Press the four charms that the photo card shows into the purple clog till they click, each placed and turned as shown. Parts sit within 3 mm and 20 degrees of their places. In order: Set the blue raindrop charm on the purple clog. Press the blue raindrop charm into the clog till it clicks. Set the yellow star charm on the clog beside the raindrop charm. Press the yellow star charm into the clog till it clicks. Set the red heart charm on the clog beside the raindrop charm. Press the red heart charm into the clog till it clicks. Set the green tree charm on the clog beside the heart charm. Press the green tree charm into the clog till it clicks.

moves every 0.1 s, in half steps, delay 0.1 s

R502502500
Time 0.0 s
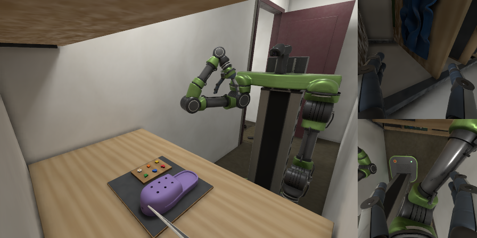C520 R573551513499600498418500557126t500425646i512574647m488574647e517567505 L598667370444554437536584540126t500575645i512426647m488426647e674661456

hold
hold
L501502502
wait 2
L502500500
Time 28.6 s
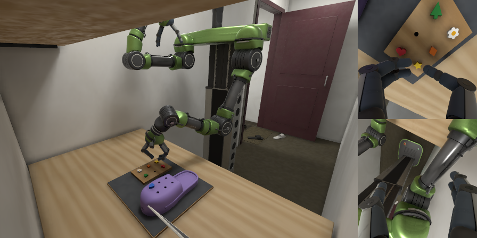C520 R485477524513599509405509530126t500425646i512574647m488574647e435502502 L471616428500600500401500513021t500520630i512482630m488481631e557589468

L499508512
hold
hold
hold
L501514504
L499528504
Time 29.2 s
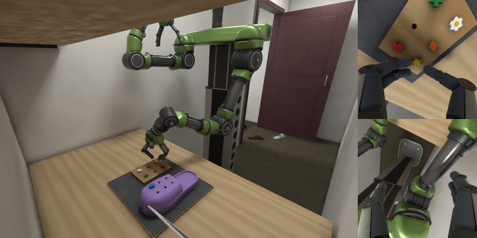C520 R485477524513599509405509530126t500425646i512574647m488574647e435502502 L470618430500600500401500514021t500520630i512482630m488481631e558589470

L499536504
L500532502
L501522502
hold
hold
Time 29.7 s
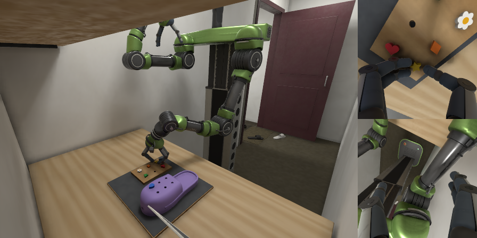C520 R485477524513599509405509530126t500425646i512574647m488574647e435502502 L470623431500600500401500514021t500519629i512482630m488481631e559590471

L502504500t500496500i500504500m500505499
Lt500495500i500505500
Lm500505499
Lt500495500i500499500m500505500
Lt500496500m500499500
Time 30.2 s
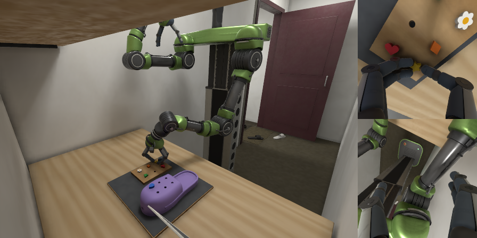C520 R485477524513599509405509530126t500425646i512574647m488574647e435502502 L470623431500600500401500514014t500515629i512484631m488485630e559590471

Lt500496501i500499500m500499500
Lt500500499i500502499m500502499
hold
Li500503499
L502496500
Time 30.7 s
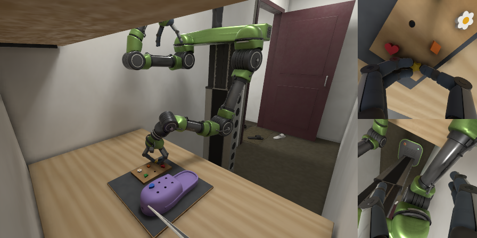C520 R485477524513599509405509530126t500425646i512574647m488574647e435502502 L470623431500600500401500514012t500514629i512484630m488485631e559590471

L502488500
L500476502
L500466500500498502500t500498500i500501500
L504452491500496502500
L506440475500494500500
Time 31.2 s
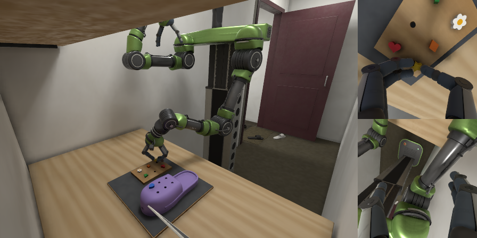C520 R485477524513599509405509530126t500425646i512574647m488574647e435502502 L470619431500600500401500514012t500514629i512485630m488486630e558590471

L509430451500490500500t500499500
L513426427500486500500
L518434404500484500500
L522450388500484500500
L522468378500484498500
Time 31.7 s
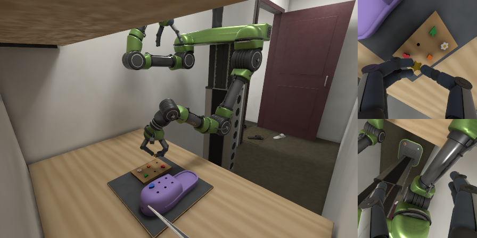C520 R485477524513599509405509530126t500425646i512574647m488574647e435502502 L472605417500600500400500505012t500514629i512485631m488486631e554586464

L523482374498484500500
L524492372498484500500
L524498372498484500500
L524500372500484500500
L523500374500486502500
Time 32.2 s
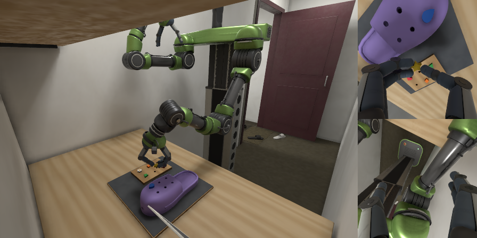C520 R485477524513599509405509530126t500425646i512574647m488574647e435502502 L476602394500600500400500495012t500514629i512485631m488486631e550579450

L521500384498486501500
L520500398498488501500
L514500421498490500500
L512500441498492500500
L508500467
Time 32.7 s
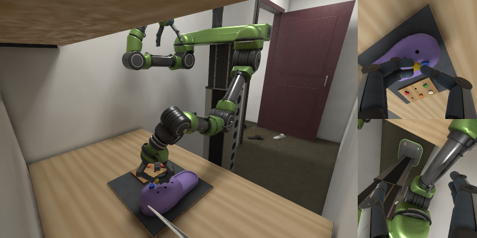C520 R485477524513599509405509530126t500425646i512574647m488574647e435502502 L480602369500600500401500485012t500514629i512485631m488486631e549570438

hold
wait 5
L500500502
hold
hold
L500514502497500503500
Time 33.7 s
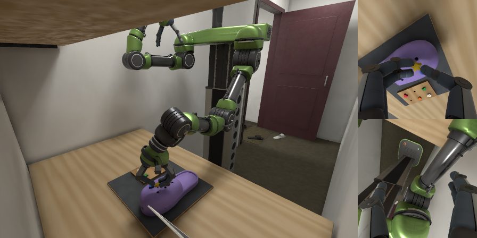C520 R485477524513599509405509530126t500425646i512574647m488574647e435502502 L480602366500600500401500483012t500514629i512485631m488486631e548568435

L500526502497500505500
L500530502497500505500
L500526500
L501522502
L501520502
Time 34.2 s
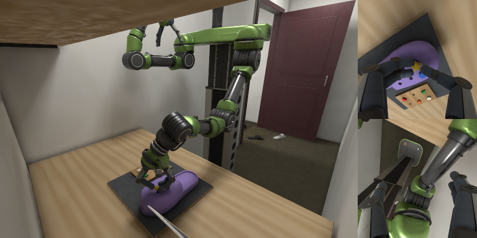C520 R485477524513599509405509530126t500425646i512574647m488574647e435502502 L480606366498600498401497483012t500514629i512485631m488486631e550569437

hold
hold
hold
Li500501500
hold
hold
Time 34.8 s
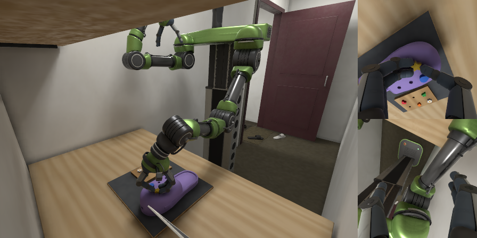C520 R485477524513599509405509530126t500425646i512574647m488574647e435502502 L480608366497600498401497483012t500514629i512484631m488486630e550570437

Lm500501500
Lt500501500i500500499m500501500
Lt500502500i500498500m500498500
Lt500503500i500497500m500497500
Lt500503500i500497500
Li500499500m500497500
Lt500502500
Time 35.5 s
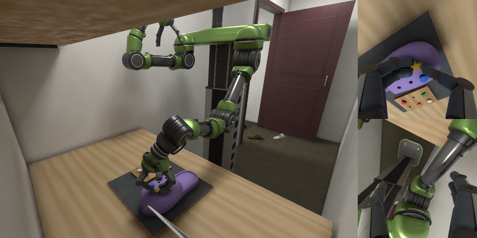C520 R485477524513599509405509530126t500425646i512574647m488574647e435502502 L480608366497600498401497483018t500518629i512482631m488483631e550570437

hold
L502492500500500498500
L504476501501500494500
L508470502503500488500
L516476504505500481500
L521488505506500475500
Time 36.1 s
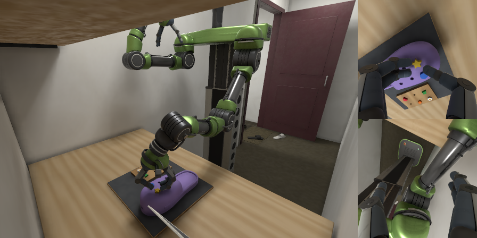C520 R485477524513599509405509530126t500425646i512574647m488574647e435502502 L480605366501600499401501483020t500519629i512482631m488482631e549569436

L525494506507500471500
L521504505506500475500
L514512503
L508526502
L503540503
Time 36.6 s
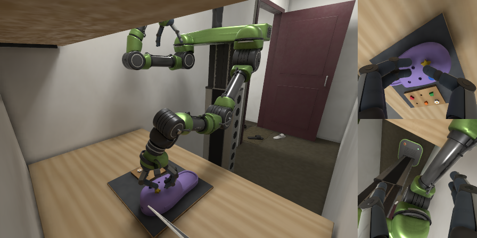C520 R485477524513599509405509530126t500425646i512574647m488574647e435502502 L484605366517598503403517484020t500519629i512482631m488482631e545564434

L501548502
L503554503
L507554504t500504504
L509548504t500507508
Lt500510511
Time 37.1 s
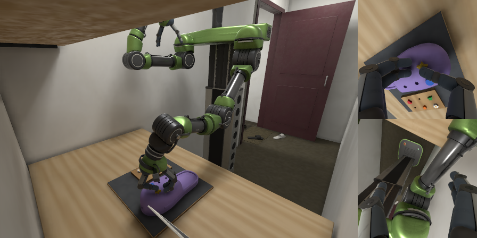C520 R485477525513599509405509530126t500425646i512574647m488574647e435502503 L483609366516599501403516484013t500512622i512482631m488482631e545564434

Lt500513513
L515518506t500516514
L517476506t500518515
L515458506t500519515
L509466504t500518511
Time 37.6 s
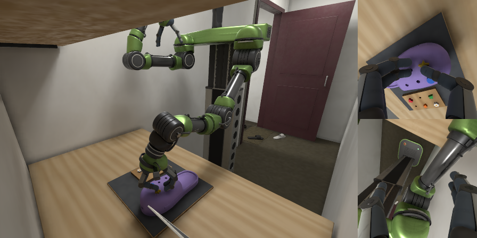C520 R485477524513599509405509530126t500425646i512574647m488574647e435503502 L484606366517599502403517484018t500517630i512482631m488482631e545564434

hold
Lt500502500
L501496502t500491494
Lt500489493
Lt500491494
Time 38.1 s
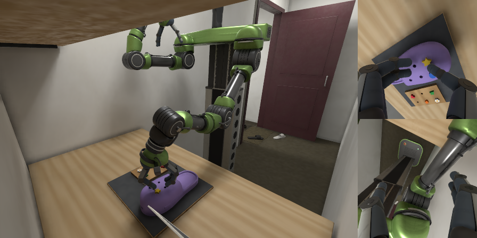C520 R485477524513599509405509530126t500425646i512574647m488574647e435502502 L485603367518598503403518484026t500525634i512482631m488482631e545564434

hold
L502500500
L502500500
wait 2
L499500522500498502500t500503500i500497500m500497500
L497500549499498504500
L492502580499496506500
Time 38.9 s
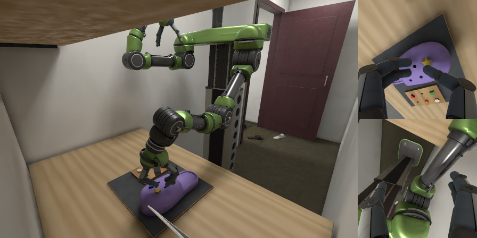C520 R485477524513599509405509530126t500425646i512574647m488574647e435502502 L485603367518598503403518483021t500520630i512482631m488482631e545564434

L491502603498496508500
L491502619498494510500
L489502629499494512500
L488506633499492512500
L488510633500492510500
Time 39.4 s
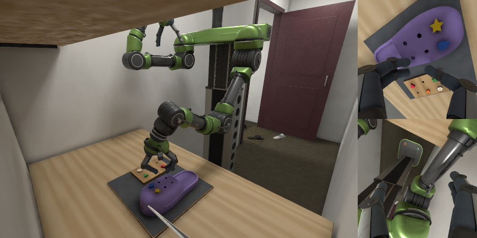C520 R485477524513599509405509530126t500425646i512574647m488574647e435502502 L482603387511599501403512480026t500522630i512479631m488479631e549577448

L490524629498494510500
L490536623500494510500
L492552605500494510500
L495560585500494510500
L497560559
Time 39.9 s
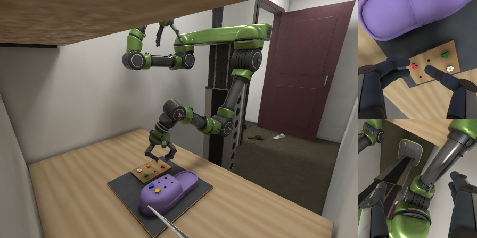C520 R485477524513599509405509530126t500425646i512574647m488574647e435502502 L480608413504600501403504475026t500522630i512479631m488479631e557588465

L498550536499496506500
L500534518
hold
hold
hold
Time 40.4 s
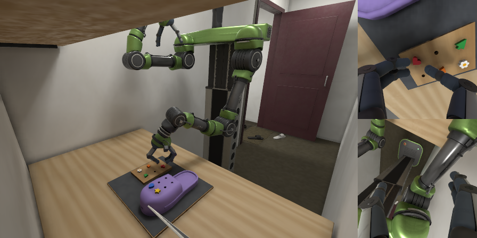C520 R485477524513599509405509530126t500425646i512574647m488574647e435502502 L479617421500600500404500473026t500522630i512479631m488479631e563591471

hold
L500516502
L500528502
L499536504
L500532502
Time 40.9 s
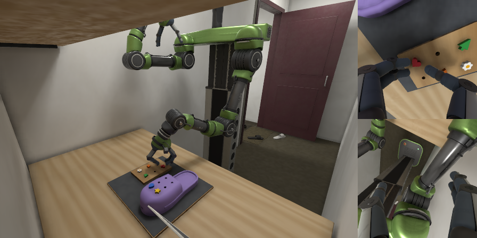C520 R485477524513599509405509530126t500425646i512574647m488574647e435502502 L479620421500600500404500473026t500522630i512479631m488479631e563592472

L501522502
hold
L502504500
Lt500496500i500504500m500504500
Lt500495500i500505500m500505500
Lt500495500i500505500m500505500
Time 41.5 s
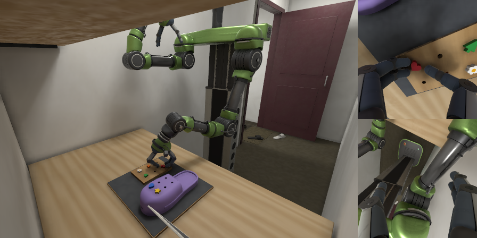C520 R485477524513599509405509530126t500425646i512574647m488574647e435502502 L479623421500600500404500473025t500522630i512480631m488480631e564592472

Lt500495500i500505500m500505500
Lt500495500i500505500m500505500
Lt500495500i500500499m500500499
Lt500499499i500501499m500501499
hold
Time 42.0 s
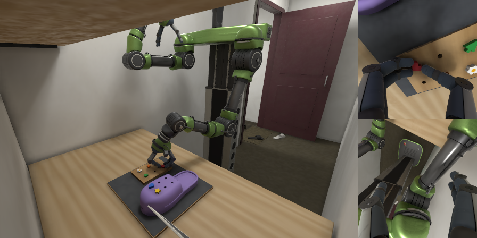C520 R485477524513599509405509530126t500425646i512574647m488574647e435502502 L479623421500600500404500473014t500516630i512485631m488485631e564592472

L502502500i500502499
L502496500
L502488500
L502476500
L500466500500502500500
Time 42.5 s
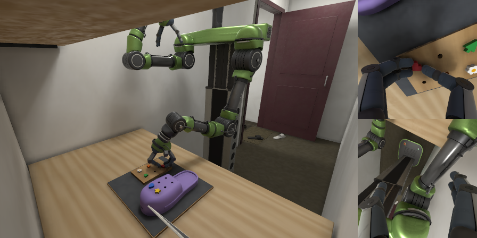C520 R485477524513599509405509530126t500425646i512574647m488574647e435502502 L479623421500600500404500473015t500516629i512484631m488485631e564592472

L500452490500508500500
L502440476500514500500
L503430451500520500500
L503426427500526500500
L504436402500528500500
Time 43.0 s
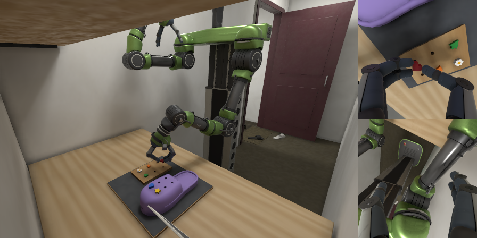C520 R485477524513599509405509530126t500425646i512574647m488574647e435502502 L479612418500600500402500479015t500516629i512484631m488485631e561590468

L506450386500530500500
L506470378500530500500
L506482376500530500500
L504492384500528500500
L505496399500526500500
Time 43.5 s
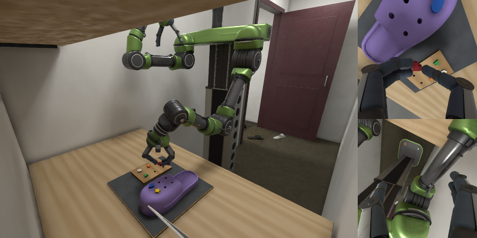C520 R485477524513599509405509530126t500425646i512574647m488574647e435502502 L479603397500600500400500498015t500516629i512484631m488485631e552580451

L504498421500520502500
L503500441500514502500
L502500466
hold
hold
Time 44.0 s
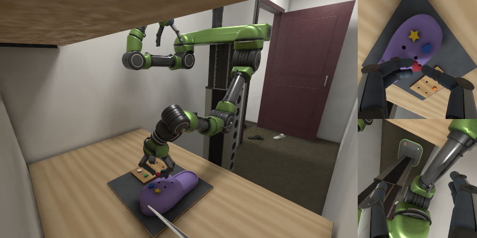C520 R485477524513599509405509530126t500425646i512574647m488574647e435502502 L480602378500600501401500514015t500516629i512484631m488485631e549572440

hold
hold
L501514502498498500500
L501528502498494500500
L501532504
L501528502500496500500
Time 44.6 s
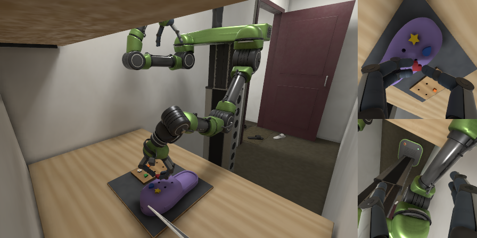C520 R485477524513599509405509530126t500425646i512574647m488574647e435502502 L479604378500600500401500513015t500516629i512484631m488485631e550572440

L501522502
L501518502
L501512502
hold
hold
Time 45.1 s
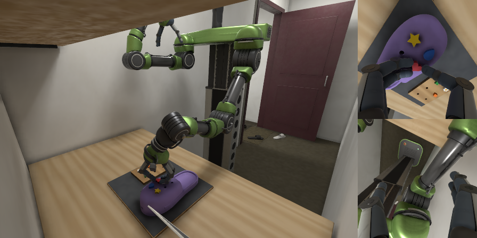C520 R485477524513599509405509530126t500425646i512574647m488574647e435502502 L479608378500600500401500511015t500516629i512484631m488485631e550573441

L502502500
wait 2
Li500501500
Lt500499500i500501500m500501500
Lt500502500i500498500m500498500
Lt500503500i500497500m500497500
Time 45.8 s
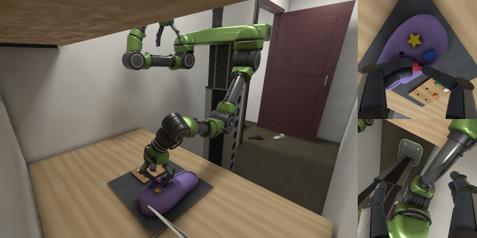C520 R485477524513599509405509530126t500425646i512574647m488574647e435502502 L480609378500600500401500511015t500516629i512484631m488485631e550573441

Lt500504500i500496500m500496500
Lt500502500
Lt500501500
hold
L501492502499500498500t500501500
L503476503499500494500
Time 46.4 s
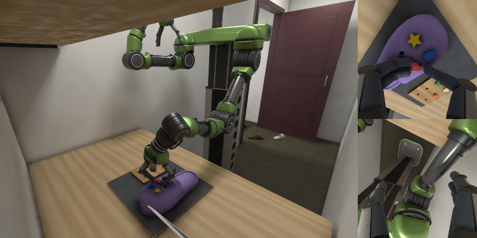C520 R485477524513599509405509530126t500425646i512574647m488574647e435502502 L480609378500600500401500511023t500520629i512480631m488481631e550573441

L508468502499500487500
L516474500498500483500
L523486499497500479500
L529494499497500477500
L525502500499500479500
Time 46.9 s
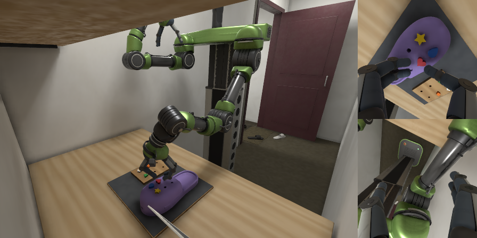C520 R485477524513599509405509530126t500425646i512574647m488574647e435502502 L482604378511599499401511511024t500521629i512480631m488481631e548571440

L516512500
L508526502499500494500
L504542501
L502548500
L504554501
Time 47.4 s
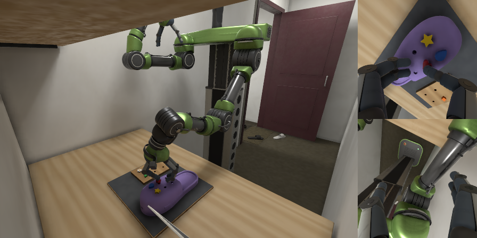C520 R485477524513599509405509530126t500425646i512574647m488574647e435502502 L485606378518598498402518511022t500519628i512480631m488481631e547570440

L506554499t500504505
L510548500t500507508
Lt500511511
Lt500514513
L516518500t500517514
L516478500t500519515
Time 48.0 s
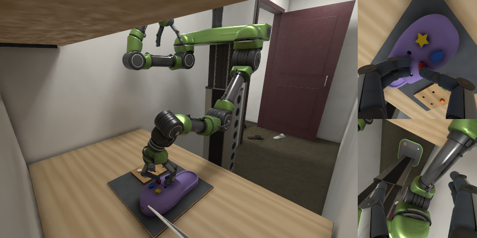C520 R485477525513599509405509530126t500425646i512574647m488574647e435503503 L483609378516599497402516511014t500512621i512480631m488481631e547570440

L516460500t500520515
L510466500t500518511
hold
Lt500505501
Lt500492495
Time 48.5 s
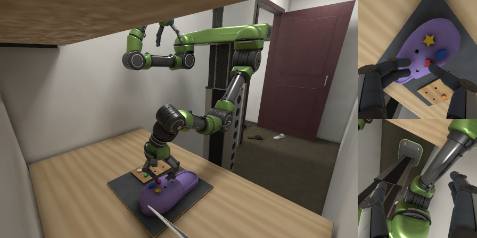C520 R485477523513599509405509530126t500425646i512574647m488574647e436502502 L485604377518598498402518511033t500531637i512480631m488481631e547570439

Lt500488493
Lt500490494
Lt500495496
L499502504500498500500t500495498i500503500m500503500
L485502519499492504500t500494496i500504498m500504498
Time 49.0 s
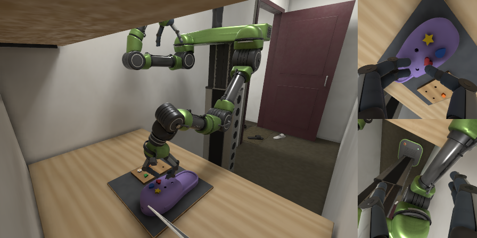C520 R485477524513599509405509530126t500425646i512574647m488574647e435502502 L485603377518598498402518511025t500522630i512480631m488481631e547570439

L468502540499484506500t500497500i500503500m500503500
L446504563498472510500t500494497i500504498m500504498
L432508581499464514500t500501501i500500501m500500501
L423520593498458516500t500501501
L421532594498456518500i500499501
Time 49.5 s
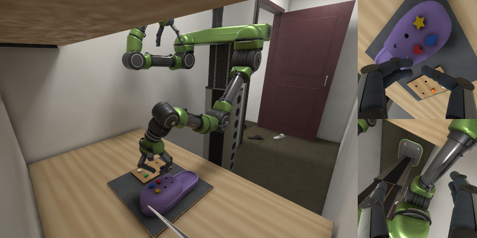C520 R485477524513599509405509530126t500425646i512574647m488574647e435502502 L479603384515599499401515500014t500516628i512484630m488485630e545573445

L429550586496458516500m500499500
L440562572496462516500
L459562552497470514500
L474554533500476510500
L488536518
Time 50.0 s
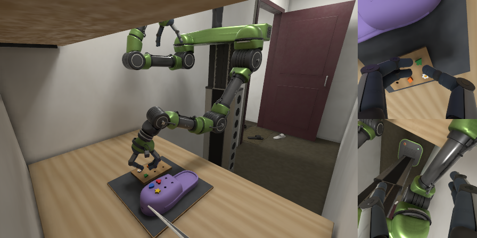C520 R485477524513599509405509530126t500425646i512574647m488574647e435502502 L464612402504600500404504471017t500518629i512484631m488484631e546579457

hold
L501508504500498502500
hold
hold
hold
